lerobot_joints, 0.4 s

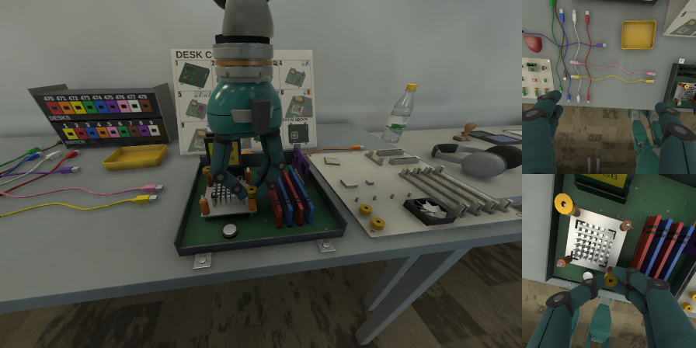R joints 96 39 -85 105 86 -78 158, 408 -25 72, 1 0 -100, 32 -95 0, 8, tips 0 -13 145, 12 12 146, -12 12 146. L joints 99 77 -62 80 -81 107 -62, 511 372 313, 0 1 -100, 0 -100 -1, 126, tips 0 75 145, 12 -74 147, -12 -74 147. Torso joints 467. Base. Head -8 33. Camera 196 -12 235, 83 -12 -54, -14 -99 0
{"right_j1.pos": 96.1, "right_j2.pos": 38.8, "right_j3.pos": -84.7, "right_j4.pos": 104.8, "right_j5.pos": 86.2, "right_j6.pos": -77.8, "right_j7.pos": 158.1, "right_grip.pos": 6, "right_thumb_x.pos": 0.0, "right_thumb_y.pos": -12.8, "right_thumb_z.pos": 145.2, "right_index_x.pos": 11.5, "right_index_y.pos": 12.0, "right_index_z.pos": 146.0, "right_middle_x.pos": -11.5, "right_middle_y.pos": 11.7, "right_middle_z.pos": 146.2, "left_j1.pos": 98.6, "left_j2.pos": 76.7, "left_j3.pos": -62.2, "left_j4.pos": 79.7, "left_j5.pos": -80.6, "left_j6.pos": 107.2, "left_j7.pos": -62.4, "left_grip.pos": 100, "left_thumb_x.pos": 0.0, "left_thumb_y.pos": 75.1, "left_thumb_z.pos": 145.4, "left_index_x.pos": 11.5, "left_index_y.pos": -74.1, "left_index_z.pos": 146.5, "left_middle_x.pos": -11.5, "left_middle_y.pos": -74.1, "left_middle_z.pos": 146.5, "t1.pos": 466.7, "forward.pos": 0.0, "left.pos": 0.0, "turn_left.pos": 0.0, "pan.pos": -8.1, "tilt.pos": 32.9}

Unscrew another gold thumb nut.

{"right_j1.pos": 96.3, "right_j2.pos": 38.9, "right_j3.pos": -85.1, "right_j4.pos": 105.1, "right_j5.pos": 86.3, "right_j6.pos": -77.7, "right_j7.pos": 110.8, "right_grip.pos": 0, "right_thumb_x.pos": 0.0, "right_thumb_y.pos": 4.7, "right_thumb_z.pos": 137.2, "right_index_x.pos": 11.5, "right_index_y.pos": 0.4, "right_index_z.pos": 141.4, "right_middle_x.pos": -11.5, "right_middle_y.pos": -0.5, "right_middle_z.pos": 140.9, "left_j1.pos": 98.6, "left_j2.pos": 76.7, "left_j3.pos": -62.2, "left_j4.pos": 79.7, "left_j5.pos": -80.6, "left_j6.pos": 107.1, "left_j7.pos": -62.4, "left_grip.pos": 100, "left_thumb_x.pos": 0.0, "left_thumb_y.pos": 75.1, "left_thumb_z.pos": 145.4, "left_index_x.pos": 11.5, "left_index_y.pos": -74.1, "left_index_z.pos": 146.5, "left_middle_x.pos": -11.5, "left_middle_y.pos": -74.1, "left_middle_z.pos": 146.5, "t1.pos": 466.8, "forward.pos": 0.0, "left.pos": -0.2, "turn_left.pos": 0.0, "pan.pos": -8.1, "tilt.pos": 32.9}
